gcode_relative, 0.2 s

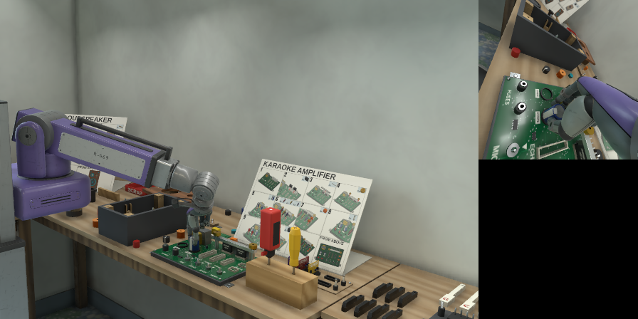R 376 -298 54, 0 0 -100, 54 84 0, 21, tips 15 27 121, 24 62 122, 5 64 122, -8 29 64, -17 31 56. Base. Camera -685 -1486 646, 71 67 -21, 69 -72 3

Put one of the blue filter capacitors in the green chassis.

G91 G1 X1.2 Y0.3 Z5.2 A0.0 B0.0 C0.0 S21.9
M100 (thumb) -1.0 -15.0 4.0
M100 (index) 1.9 7.4 2.0
M100 (middle) -0.1 7.3 2.2
M100 (ring) -0.4 -0.4 1.4
M100 (little) -1.9 0.0 -0.6
